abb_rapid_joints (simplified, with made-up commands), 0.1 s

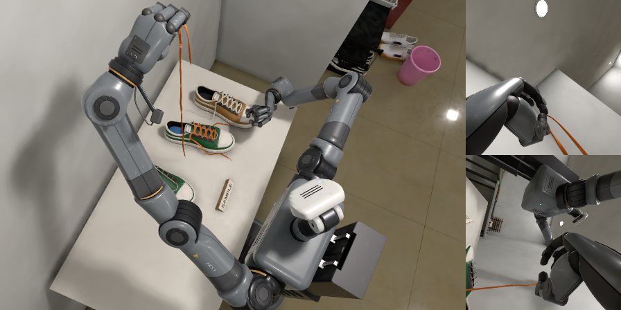R joints 38 107 -97 104 22 100 -33, 371 -339 224, 63 78 -7, -65 57 51, 4, tips 17 32 108, 25 60 109, 6 44 75, -13 40 67. L joints 119 21 -27 23 -33 61 119, 511 -123 887, 4 -95 -30, 16 30 -94, 0, tips 17 -40 108, 24 -51 110, 6 -45 64, -14 -43 56. Torso joints 658. Base. Camera 238 274 1452, 8 -35 -93, -86 -50 11
T_ROB_R: MoveAbsJ [37.9,106.6,-97.2,103.7,21.7,99.9,-32.6], v10, fine, tool0;
T_ROB_R: g_MoveTo 3.6;
T_ROB_R: Set_thumb [17.4,32.1,107.5];
T_ROB_R: Set_index [25.2,60.4,108.9];
T_ROB_R: Set_middle [5.6,44.0,75.1];
T_ROB_R: Set_ring [-13.1,40.1,66.8];
T_ROB_L: MoveAbsJ [118.5,20.8,-27.3,22.6,-32.8,60.7,118.6], v10, fine, tool0;
T_ROB_L: g_MoveTo 0.0;
T_ROB_L: Set_thumb [17.4,-39.8,108.0];
T_ROB_L: Set_index [24.2,-50.8,109.8];
T_ROB_L: Set_middle [5.6,-44.7,63.6];
T_ROB_L: Set_ring [-13.6,-43.1,56.4];
Set_torso [658.3];
Set_base [0.0,0.0,0.0];

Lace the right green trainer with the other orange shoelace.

T_ROB_R: g_MoveTo 3.9;
T_ROB_R: Set_thumb [17.4,32.0,107.8];
T_ROB_R: Set_index [25.3,61.1,109.1];
T_ROB_R: Set_middle [5.6,44.1,75.3];
T_ROB_R: Set_ring [-13.3,40.7,66.3];
T_ROB_L: Set_thumb [18.3,-47.2,104.6];
T_ROB_L: Set_index [23.3,-43.5,105.1];
T_ROB_L: Set_middle [5.6,-44.7,63.5];
T_ROB_L: Set_ring [-13.4,-42.5,56.0];
